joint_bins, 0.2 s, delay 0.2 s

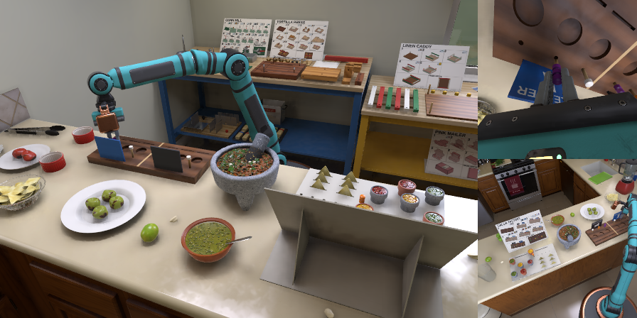R joints 19 15 77 11 87 -82, 787 -210 96, 9 18 -98, -88 47 0, 15. Base. Camera 1301 983 738, -60 -59 -54, -68 73 -5

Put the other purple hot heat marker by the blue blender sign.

128 128 128 128 128 128 0 128 128 128
